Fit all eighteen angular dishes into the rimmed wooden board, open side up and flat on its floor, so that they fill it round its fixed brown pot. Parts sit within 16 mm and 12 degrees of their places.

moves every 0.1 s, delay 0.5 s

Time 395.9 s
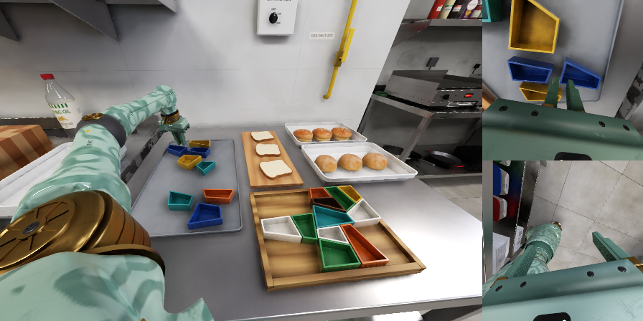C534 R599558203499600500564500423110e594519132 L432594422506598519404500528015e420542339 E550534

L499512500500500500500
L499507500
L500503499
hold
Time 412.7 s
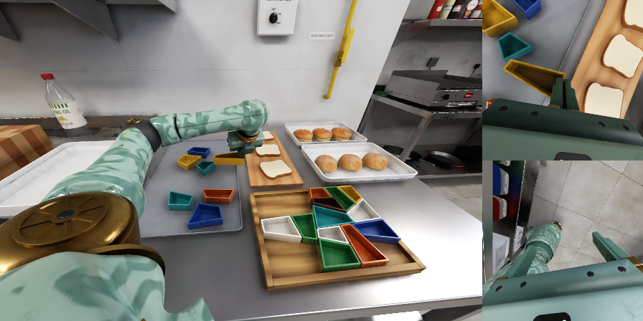C534 R599558203499600500564500423110e594519132 L504586380485587546595500532003e442547348 E550534

L534500450499494500500
L528500459499494500500
L521501468500496500500
L512502481500498500500
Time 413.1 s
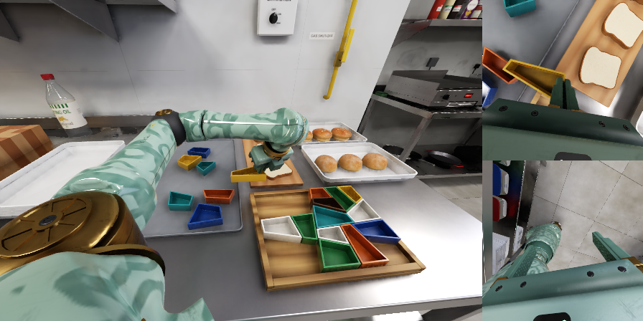C534 R599558203499600500564500423110e594519132 L520586357480588544591500541003e463540350 E550534

L505502492
L501501497
L500500499
hold
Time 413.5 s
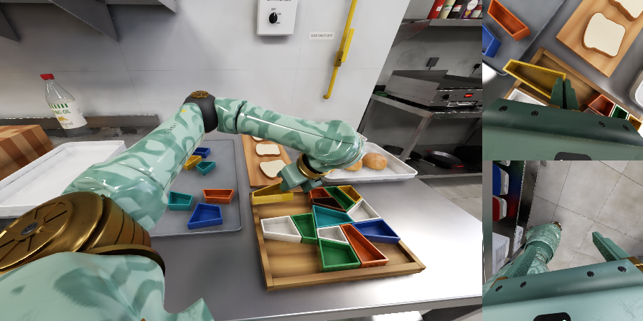C534 R599558203499600500564500423110e594519133 L534586338477588542587500548003e483530345 E550534

hold
hold
hold
hold
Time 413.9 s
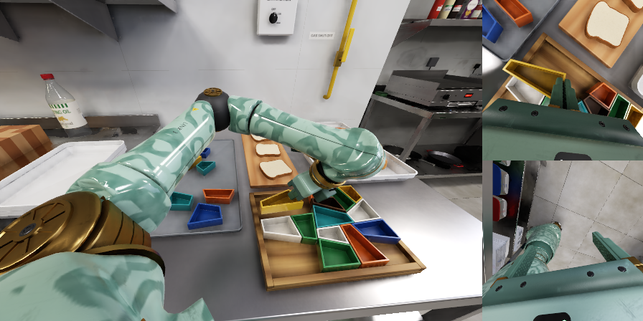C534 R599558203499600500564500423110e594519132 L536587335476588542587500549003e485530344 E550534

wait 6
L499501500
L500503501
L500504502499499501500
L500504502
L501504502500500501500
L501503502
L500503501500500501500
L500504501
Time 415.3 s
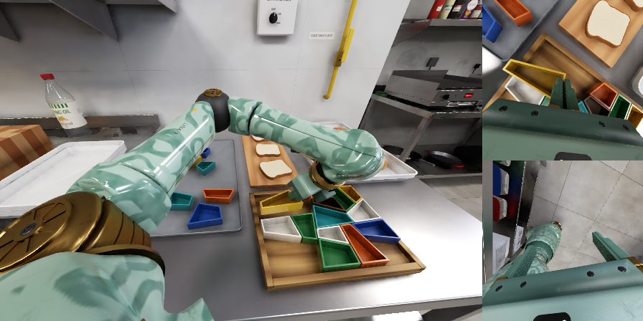C534 R599558203499600500564500423110e594519132 L536588335476588542587500549003e485531345 E550534

L500505501
L500505500
L499504499
L499504498
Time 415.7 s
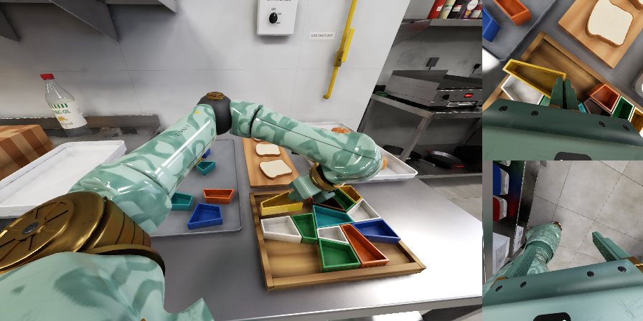C534 R599558203499600500564500423110e594519132 L537590336475588541587502550003e486533345 E550534

L499504498
L499504498
L499505498
L499505499
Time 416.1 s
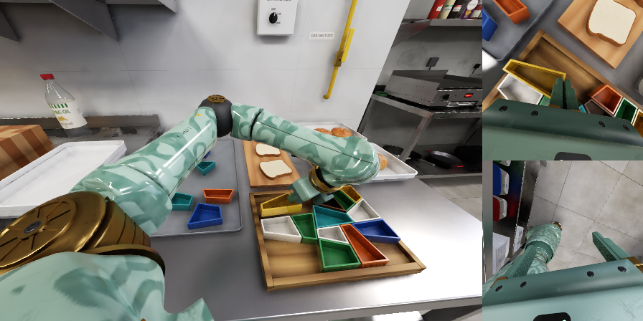C534 R599558203499600500564500423110e594519132 L537593337474587541587502550003e486534345 E550534

L500504500
L500504500
L499505499
L499505499
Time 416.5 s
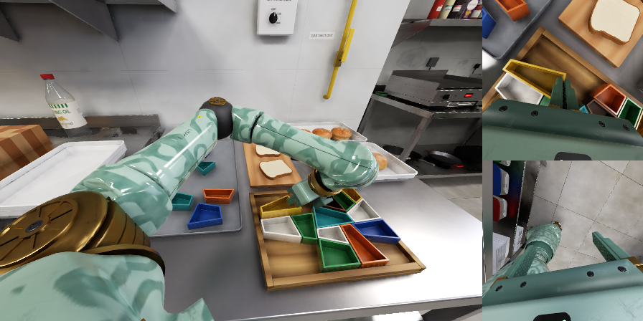C534 R599558203499600500564500423110e594519132 L537595336474587541587502550003e486536345 E550534

L499504500
L499504500
L499503500
hold
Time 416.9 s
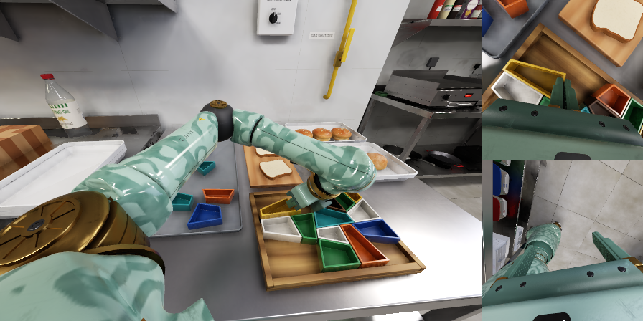C534 R599558203499600500564500423110e594519132 L537597336474587541587502550003e486537345 E550534

Le499505501
hold
hold
hold
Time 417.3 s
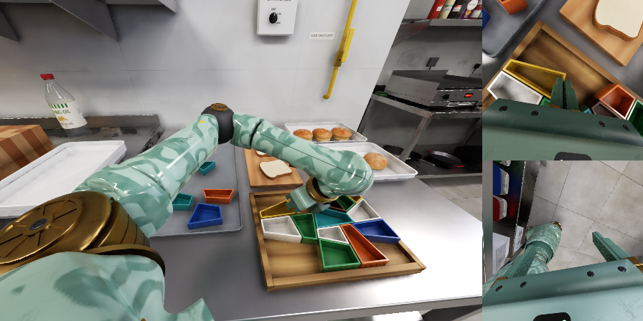C534 R599558203499600500564500423110e594519132 L536599336474587541587502550003e486539345 E550534

L500501500500500500510
L500501500500500500508
hold
hold
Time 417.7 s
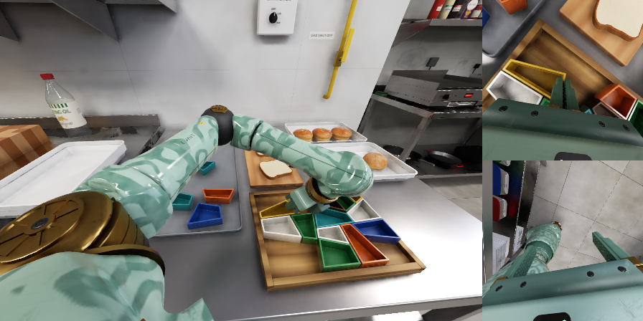C534 R599558203499600500564500423110e594519132 L536599336474587541587502550003e486540345 E550534

L499496499
L499491499
L495485501499500500500
L487479504498500499500
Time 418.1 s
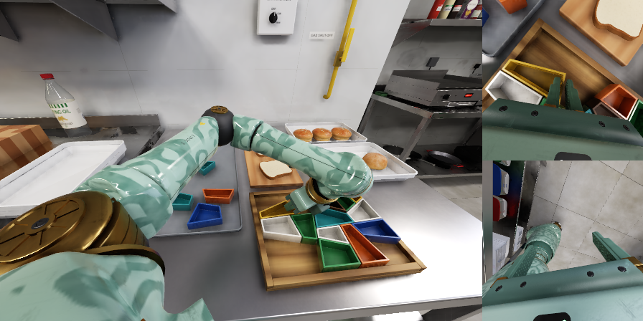C534 R599558203499600500564500423110e594519132 L536600336474587541587502550011e486540345 E550534

L475481508496500498504
L461489514494500497500
L452496520493500495500
L448499524492500495500
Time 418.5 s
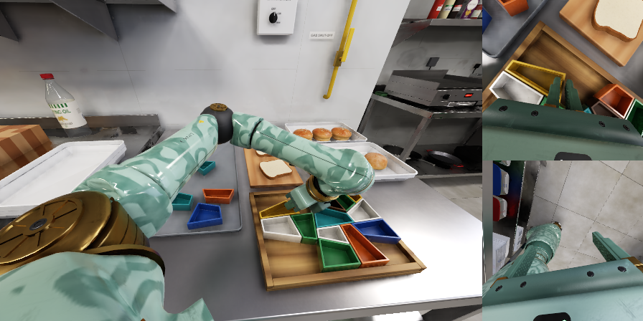C534 R599558203499600500564500423110e594518132 L535596336474588541587502550011e485537345 E550534

L447501527492502495500
L449501530492505495500
L451501532491512496500
L454500535491522497500
